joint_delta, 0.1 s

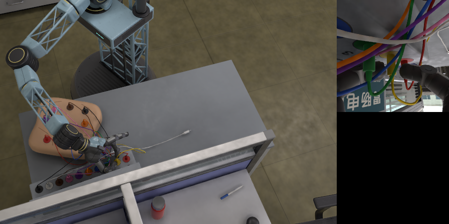R joints 1 103 97 83 -68 63 -135, 551 646 122, -42 59 -69, -86 -51 9, 17, tips 0 -21 158, 30 120 160, 0 19 160, -30 122 159. Torso joints 547. Base. Camera 952 1186 1811, -39 -28 -88, -67 74 6

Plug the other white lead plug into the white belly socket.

R497467508505481515518499t500500500i500504497m500500500r500503498 T501 B500500500
